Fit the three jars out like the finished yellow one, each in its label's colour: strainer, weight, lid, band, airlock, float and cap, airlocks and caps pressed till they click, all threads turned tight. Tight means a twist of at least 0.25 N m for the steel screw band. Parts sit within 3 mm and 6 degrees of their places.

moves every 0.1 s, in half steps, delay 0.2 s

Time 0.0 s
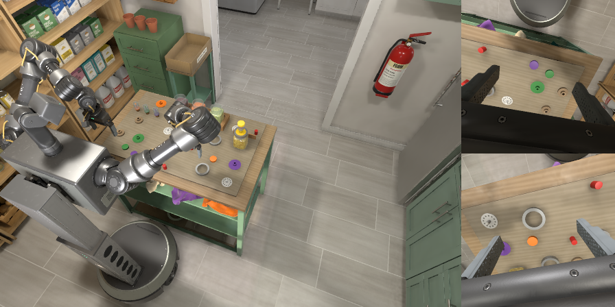C553 R447773456500600500407500535110e476672411 L347749471500600500406500535110e298664507

hold
B500500498
B500500494
B500500487
B500500480
B500500474
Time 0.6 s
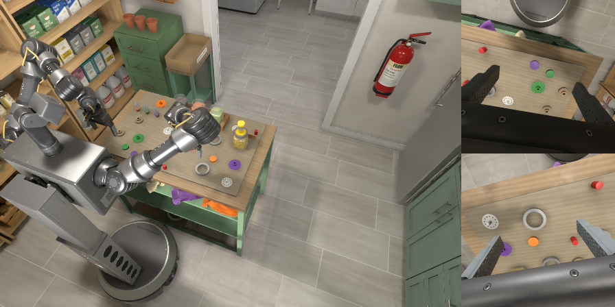C553 R448773455500600500407500537110e476672410 L347749471500600500407500536110e298664507

B500500467
R500500497 B500500461
B500500456
L502500499 B500500450
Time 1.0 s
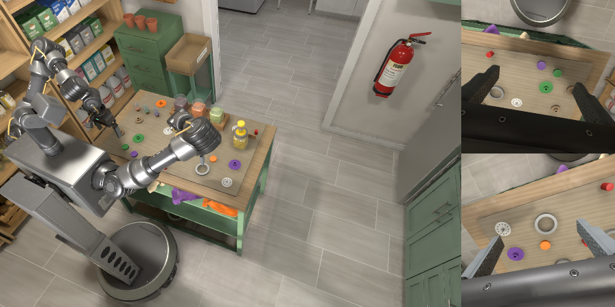C553 R452773445500600500410500544110e477672400 L354749469500600500410500544110e307664509

R502500499 B500500445
B500500439
B500500435
B500500432
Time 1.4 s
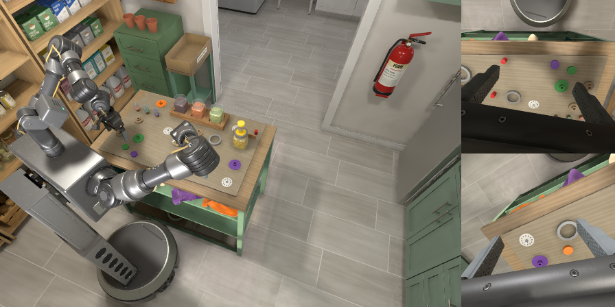C553 R459773425500600500418500557110e476672378 L365749465500600500418500557110e324664511

R499498498 B500500428
B500500424
B500500421
R499500498 B500500418
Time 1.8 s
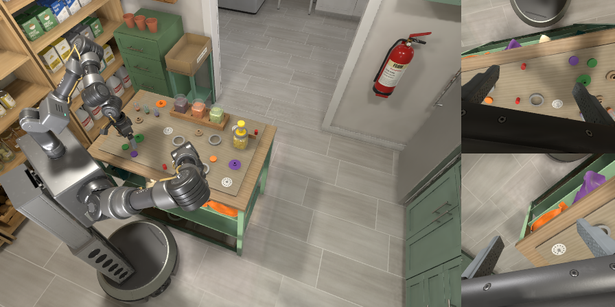C553 R463773394500600500434500575110e467672341 L381749455500600500434500575110e354664509

B500500416
B500500415
B500500415
B500500414
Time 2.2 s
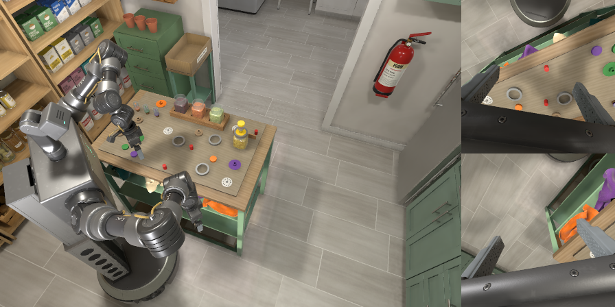C553 R460773365500600500452500588110e455672316 L393749442500600500451500587110e375664503

B500500413
B500500414
B500500415
B500500416
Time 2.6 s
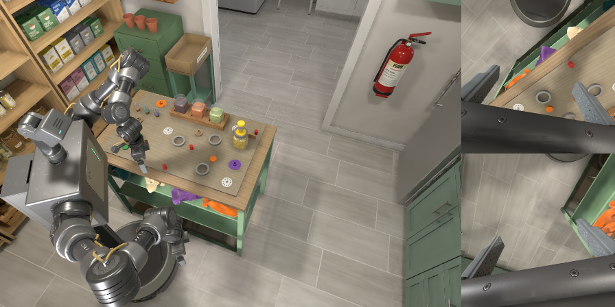C553 R448773334500600500476500597110e431672287 L403749425500600500475500597110e402664488

B500500418
B500500420
B500500424
B500500426
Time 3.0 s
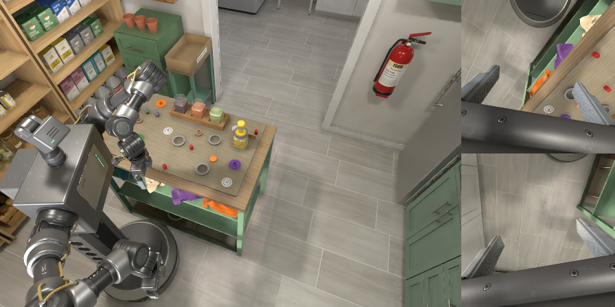C553 R430773306500600500500500600110e402672266 L409749406500600500500500600110e423664467

B500500431
B500500436
B500500440
B500500445
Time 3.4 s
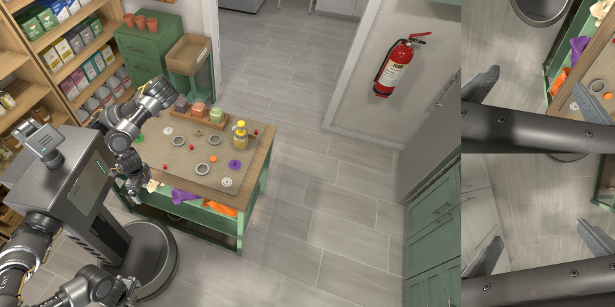C553 R409773287500600500522500598110e372672253 L410749389500600500521500598110e437664445

R501500502 B500500449
B500500454
B500500462
R501498502 B500500468
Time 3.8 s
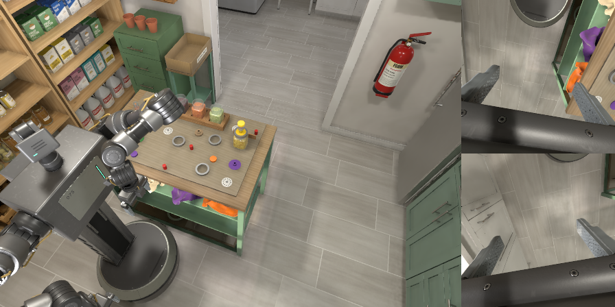C553 R391773276500600500537500593110e348672248 L408749376500600500537500593110e444664426

B500500473
B500500479
R501500502 B500500486
R501500502 L500500503 B500500493
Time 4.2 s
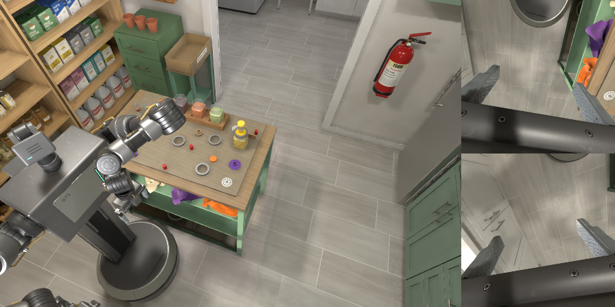C553 R379773271500600500546500589110e331672247 L406749368500600500546500589110e447664413

hold
hold
R501500502
hold
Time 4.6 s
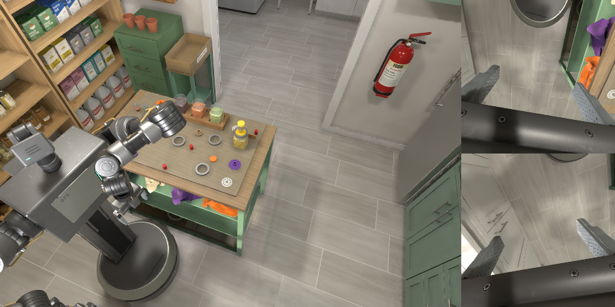C553 R377773270500600500547500588110e329672247 L405749368500600500547500588110e447664412

hold
hold
B502500500
B507500500
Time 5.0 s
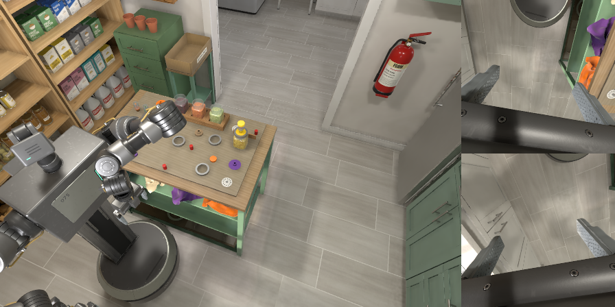C553 R378773270500600500547500588110e329672247 L405749368500600500547500588110e447664412

B515500500
B524500500
B532500500
B540500500
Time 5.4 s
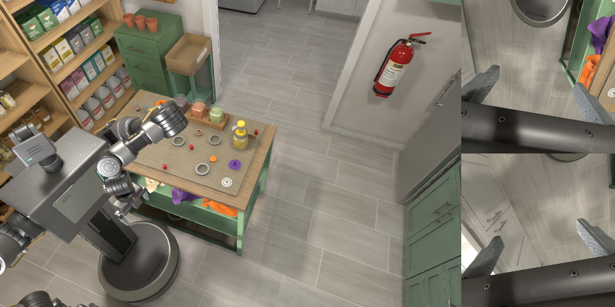C553 R382773268500600500547500588110e335672245 L410749366500600500547500588110e452664409

B546500500
B552500500
B557500500
B562500501
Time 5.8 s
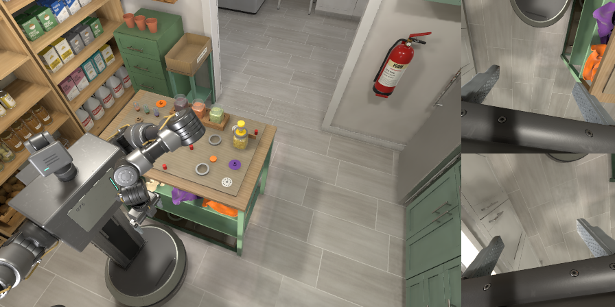C553 R397773260500600500547500588110e346672238 L425749357500600500547500588110e464664403

B566500501
B569500500
B570500500
B572500500
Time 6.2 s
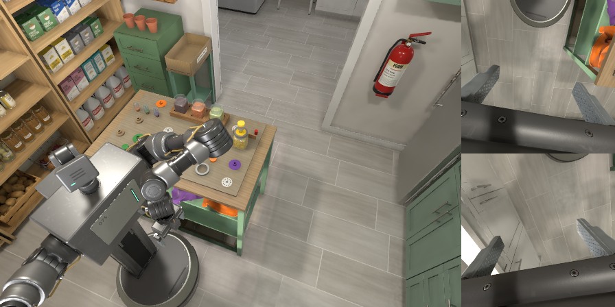C553 R421773247500600500547500588110e370672226 L449749345500600500547500588110e487664390

B572500501
B573500501
B570500500
B566500500
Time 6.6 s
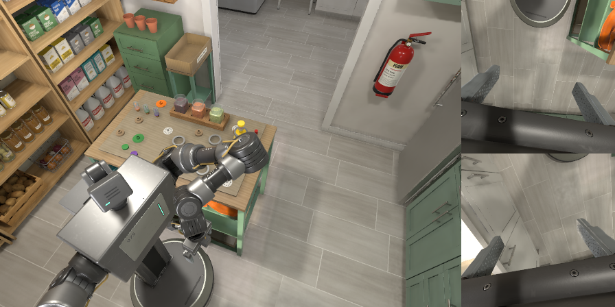C553 R452773231500600500547500588110e404672208 L479749329500600500547500588110e521664373

B561500500
B558500501
B553500500
B547500500
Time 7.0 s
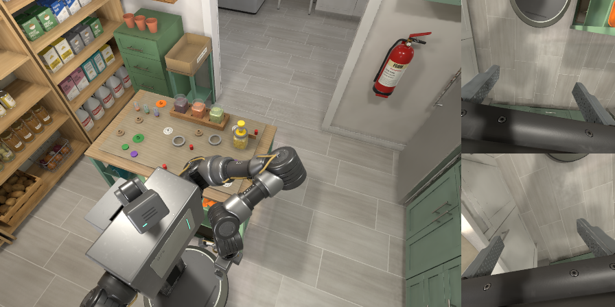C553 R474773219500600500547500588110e422672198 L501750317500600500547500588110e540664363

B539500500
B532500500
B525500500
B517500500
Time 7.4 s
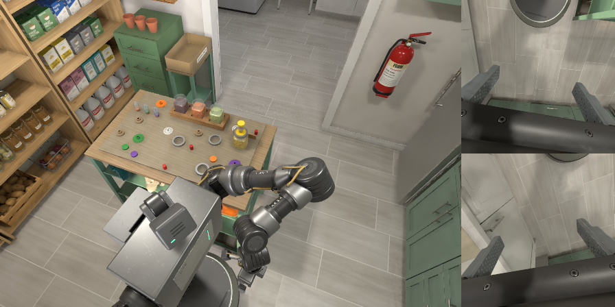C553 R491773210500600500547500588110e441672188 L518750308500600500547500588110e558664353

B509500500
B503500502
B504500507
B509500513
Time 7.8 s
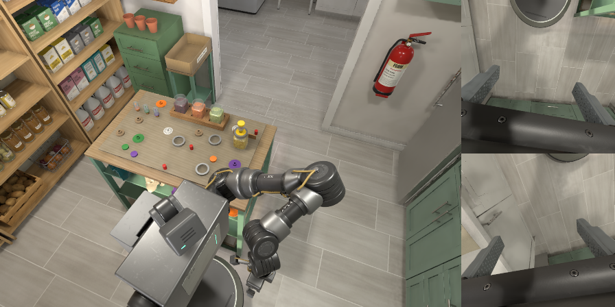C553 R496773207500600500547500588110e448672185 L524750305500600500547500588110e565664349

B515500519
B521501526
B526501533
B530501537
